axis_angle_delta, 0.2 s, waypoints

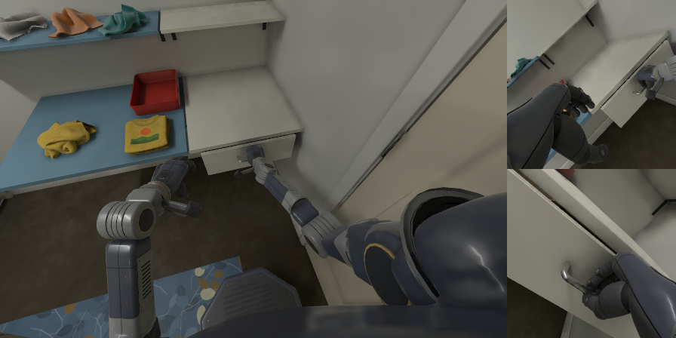R 662 -158 665, 41 -1 -91, 91 1 41, 0, tips 15 39 123, 20 49 123, 4 49 122, -12 51 121, -28 53 109. L 438 83 922, 32 -12 -94, -88 32 -34, 63, tips 14 -8 124, 21 -85 126, 4 -86 125, -13 -86 122, -27 -88 109. Base. Head -15 55. Camera 101 -28 1408, 55 -14 -82, -26 -97 -1

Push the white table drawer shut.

right position: 1.1 0.0 0.7; rotation: 0.96 -0.05 -0.29 1.1; thumb: 0.4 3.1 -1.6; index: 0.0 -1.0 -0.5; middle: 0.0 -0.2 -0.1; ring: 0.1 -0.3 -0.1; little: -0.1 -0.4 -0.1
left position: -0.1 0.0 0.0; rotation: 0.06 0.08 -0.99 0.5; gripper: 6.2; thumb: 0.0 0.0 0.0; index: 0.0 0.0 0.0; middle: 0.0 0.0 0.0; ring: 0.0 0.0 0.0; little: 0.0 0.0 0.0
base: -0.1 0.0 0.0
head: 0.2 0.0
